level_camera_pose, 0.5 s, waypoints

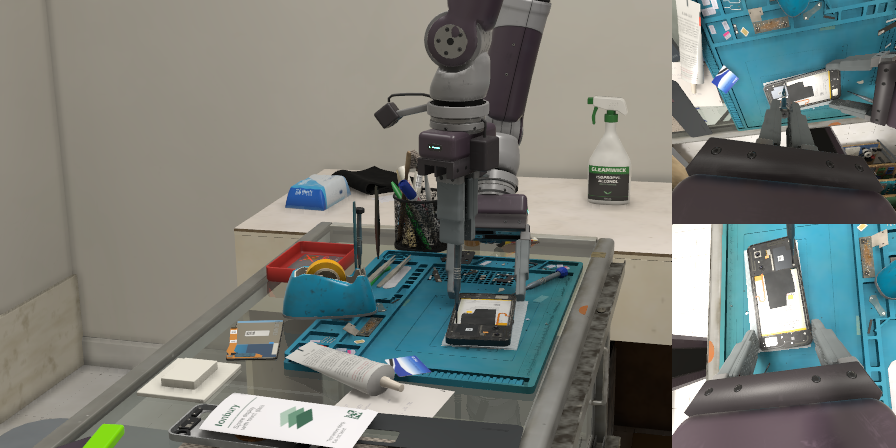R 177 461 1356, -12 80 -59, -98 0 20, 74. L 130 356 1258, -1 100 0, 61 0 79, 14. Base. Camera 486, -1 26 96, 100 3 0
R544615589488580441402500520074 L532589565499600500561500579014 B500500500

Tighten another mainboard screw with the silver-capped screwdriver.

R544615589488580441402499520068 L532589565499600500561501579000 B500499500
